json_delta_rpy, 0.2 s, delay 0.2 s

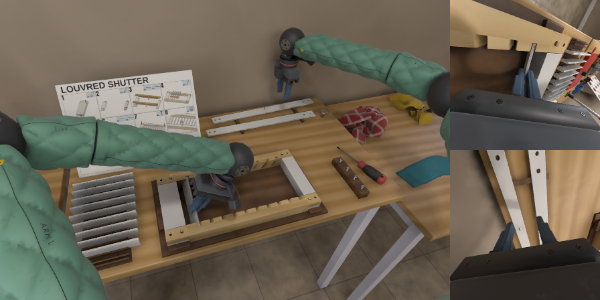R 997 -310 108, 0 1 -100, -100 -3 0, 47. L 614 136 39, 1 58 -82, 1 82 58, 6. Base. Camera 139 193 736, 68 -21 -70, -29 -96 1

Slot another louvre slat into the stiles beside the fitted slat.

{"left": {"position": {"x": 0.2, "y": -3.6, "z": 4.7}, "grip": 0.18}}
